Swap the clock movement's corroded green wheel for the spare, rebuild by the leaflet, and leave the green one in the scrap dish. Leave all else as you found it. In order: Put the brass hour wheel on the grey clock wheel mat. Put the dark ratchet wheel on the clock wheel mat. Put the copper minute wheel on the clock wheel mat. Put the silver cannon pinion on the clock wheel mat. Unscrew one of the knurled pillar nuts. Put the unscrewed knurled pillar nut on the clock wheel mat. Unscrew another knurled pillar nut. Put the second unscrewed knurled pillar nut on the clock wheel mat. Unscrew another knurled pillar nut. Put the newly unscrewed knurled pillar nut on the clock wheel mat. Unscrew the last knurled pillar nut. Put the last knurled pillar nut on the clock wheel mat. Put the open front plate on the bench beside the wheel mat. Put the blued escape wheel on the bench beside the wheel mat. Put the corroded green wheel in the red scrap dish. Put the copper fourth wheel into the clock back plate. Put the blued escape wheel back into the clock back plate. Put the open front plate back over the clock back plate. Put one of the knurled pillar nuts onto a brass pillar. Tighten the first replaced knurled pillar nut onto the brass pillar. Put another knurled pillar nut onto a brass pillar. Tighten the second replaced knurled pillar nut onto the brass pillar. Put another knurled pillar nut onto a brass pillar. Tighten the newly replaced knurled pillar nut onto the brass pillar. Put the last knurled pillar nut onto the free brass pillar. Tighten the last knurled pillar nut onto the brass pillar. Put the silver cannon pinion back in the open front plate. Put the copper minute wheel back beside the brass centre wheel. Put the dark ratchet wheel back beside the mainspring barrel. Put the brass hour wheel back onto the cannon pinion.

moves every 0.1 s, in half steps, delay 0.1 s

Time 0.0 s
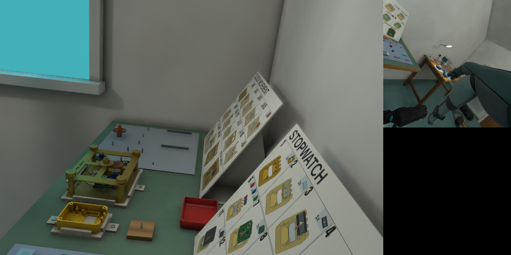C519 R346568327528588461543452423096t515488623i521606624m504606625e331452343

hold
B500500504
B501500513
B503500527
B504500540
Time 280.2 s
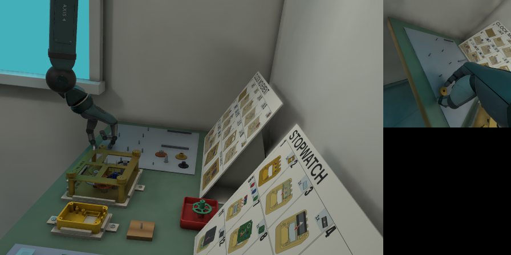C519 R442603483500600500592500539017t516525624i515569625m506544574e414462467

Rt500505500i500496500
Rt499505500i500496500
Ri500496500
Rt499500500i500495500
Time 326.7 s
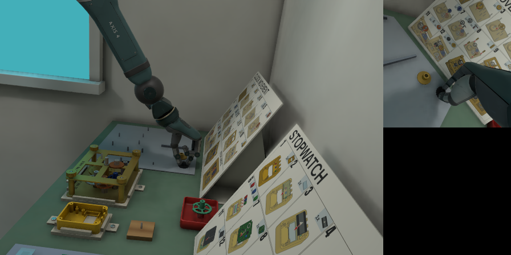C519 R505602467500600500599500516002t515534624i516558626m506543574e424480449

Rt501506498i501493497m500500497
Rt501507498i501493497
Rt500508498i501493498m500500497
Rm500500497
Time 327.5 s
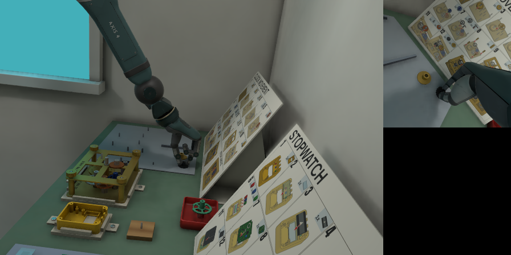C519 R505602467500600500599500516000t515534624i516556625m507544569e424480449

R500478500
R500482500
Rm500500497
hold
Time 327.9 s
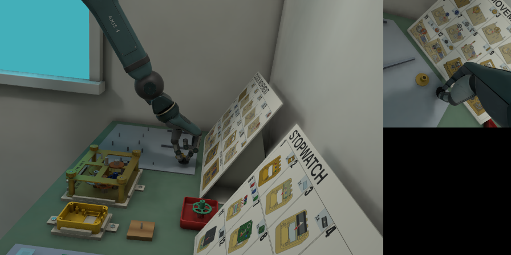C519 R505599467500600500599500516001t515534624i516556625m507544566e423477449

hold
Rm500501498
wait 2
R500494500
R500484500
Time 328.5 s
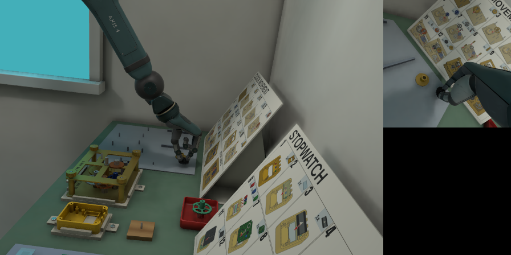C519 R505599467500600500599500516001t515534624i516556625m507545563e423477449

R496462498
R486442495
R463432482500502500500
R436436470500504500500
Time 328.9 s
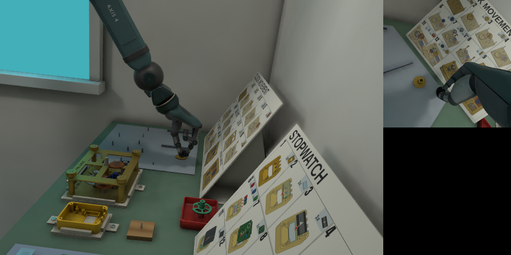C519 R504591466500600500599500516001t515534624i516556625m507545563e422469449

R416454462501504502500
R405474457500506503500
R403488454500506503500
R402496453500506503500
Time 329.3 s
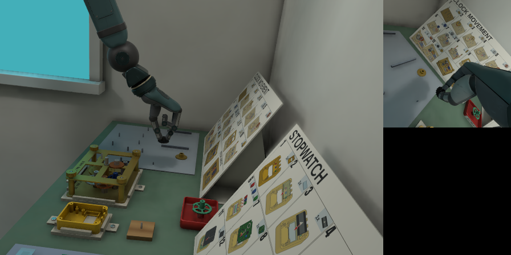C519 R487581458501600500599499513001t515534624i516556625m507545563e416451445

R402500453500508503500
R402500453500508500500
R407502456500508500500
R418504461500508503500
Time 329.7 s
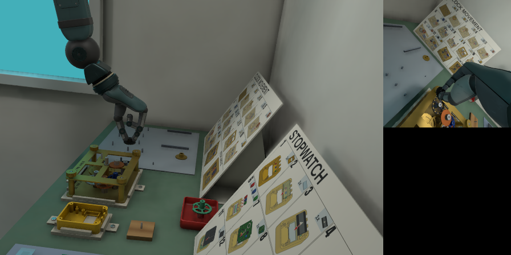C519 R465580448501600500600499507001t515535624i516556625m507545563e412443440

R443512472500506503500
R468518483
R487514492500502500500
hold
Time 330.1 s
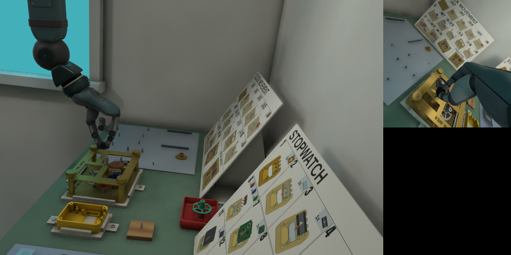C519 R452582442500600500600500503001t515535624i516556625m507545563e411442437

hold
hold
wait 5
R500502500
R499506498
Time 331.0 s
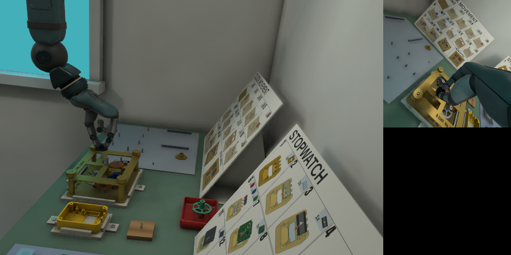C519 R452583441500600500600500502001t515535624i516556625m507545563e412443437

R500508497
R502510499
R500510500
R500510500
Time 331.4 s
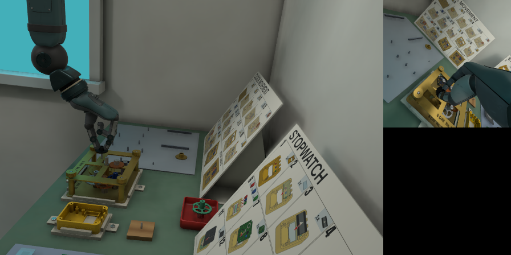C519 R452584441500600500600500502001t515535624i516556625m507545563e413444437

R500510500
R500510500
R500510500
R500508500
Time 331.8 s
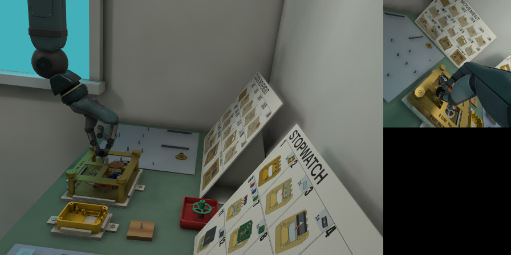C519 R452587441500600500600500502001t515535624i516556625m507545563e414447437

R500508500
R500508500
R500508500t501504499i501496499
Rt500501500i500499500
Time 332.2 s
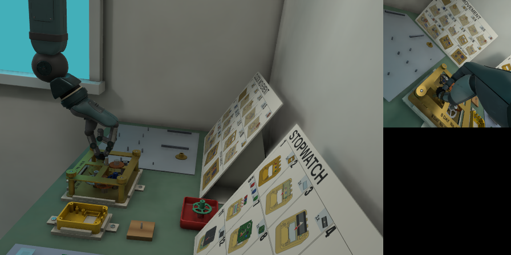C519 R452589441500600500600500502001t515535624i516556625m507545563e415448437

Rt500498500i500502500
Rt500496500i499504500
Rt500493500i499509500m500500502
Ri499508500m500497504
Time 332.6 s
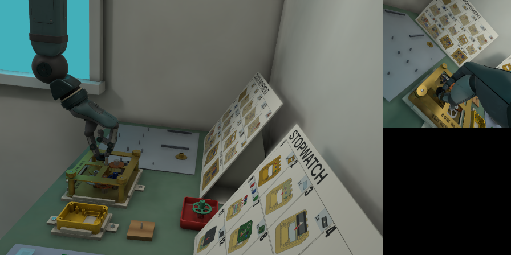C519 R452589441500600500600500502004t515532624i516558626m507545563e415449437

Rt500498500i500505500m500500505
Rm500498506
Rm499502505
Rm499500506
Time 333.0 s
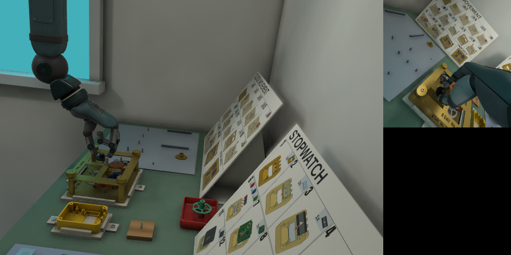C519 R452589441500600500600500502012t515528624i515566626m507544568e415449437

hold
hold
R500486500
R504472502i500498499m500500501
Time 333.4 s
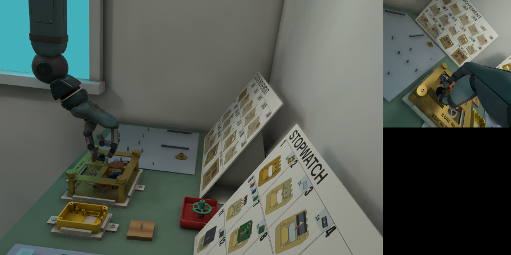C519 R452589441500600500600500502011t515528624i516566626m506543573e415449437

R519462513504502499500t500504499i500494498m501500500
R543460528507504500500t500502500i500497500m500500501
R566474544512506499500t500503500i500498500m500501500
R580492553516510498500t501506499i501495499m500500497
